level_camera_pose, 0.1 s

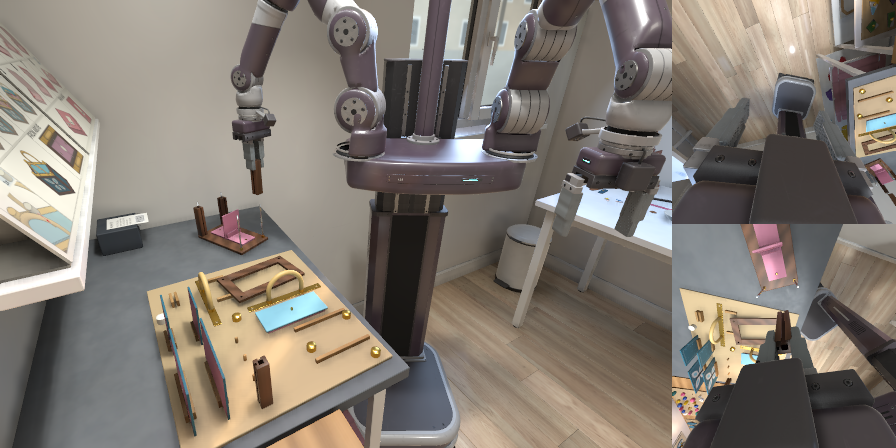R -223 300 957, 0 100 -2, 57 1 82, 21. L 417 254 502, 0 100 0, -100 0 -1, 94. Base. Camera 578, 1 45 89, 100 -1 0
R444575489500600498557501582021 L604563376500600500400500499094 B500500500

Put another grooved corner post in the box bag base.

R443577499500600500554500584000
